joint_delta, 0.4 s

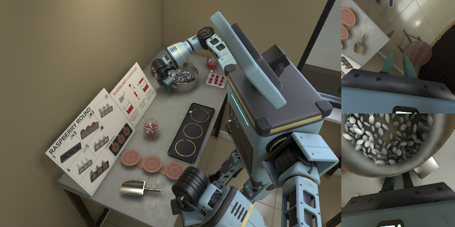R joints 67 87 -80 98 -101 82 161, 285 -585 888, -27 -15 -95, -54 84 2, 21. L joints 123 62 -89 107 105 -105 48, 415 332 1183, 0 0 -100, -1 100 0, 27. Torso joints 498. Base. Camera 529 609 1970, -15 -66 -74, -98 20 1

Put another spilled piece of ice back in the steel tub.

R496499498498499495499500 B500500500
